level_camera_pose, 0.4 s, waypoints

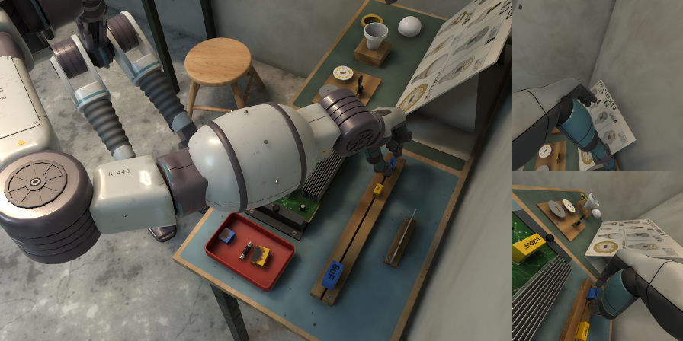R 233 732 519, 35 92 -17, 55 -6 83, 18, tips 21 31 153, 23 85 155, 9 55 93. L 223 414 677, 64 65 -40, -53 0 -85, 119, tips 21 13 152, 30 -130 154, 6 -130 154. Base. Camera 784, -5 82 57, 100 6 0
R558683380535592483555494583018t500500500i500500500m500500500 L556604419564565460447500415119t500500500i500500500m500500500 B500500500

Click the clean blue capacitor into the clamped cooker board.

R558685380535592483555494583010t500507500i501494500
